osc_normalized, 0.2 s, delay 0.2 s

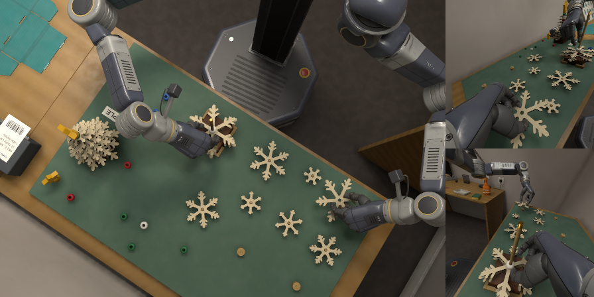R 444 -17 114, -40 13 -91, 23 97 4, 20, tips 15 22 125, 16 71 126, 7 44 74, -10 40 66, -21 39 60. L 453 384 86, -18 -38 -91, -86 51 -4, 15, tips 15 -25 124, 15 -67 125, 7 -44 68, -10 -41 61, -22 -40 55. Base. Camera 582 96 1173, -11 -5 -99, -44 90 0

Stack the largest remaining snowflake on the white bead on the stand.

[0.147, -0.047, 0.122, 0.000, 0.002, -0.180, 0.57, 0.000, 0.000, 0.000, 0.000, 0.000, 0.000, 0.000, 0.000, 0.000, 0.000, 0.000, 0.000, 0.000, 0.000, 0.000, -0.011, -0.260, 0.155, 0.002, -0.001, 0.079, 1.00, 0.000, 0.000, 0.000, 0.000, 0.000, 0.000, 0.000, 0.000, 0.000, 0.000, 0.000, 0.000, 0.000, 0.000, 0.000, 0.000, 0.000, 0.000]
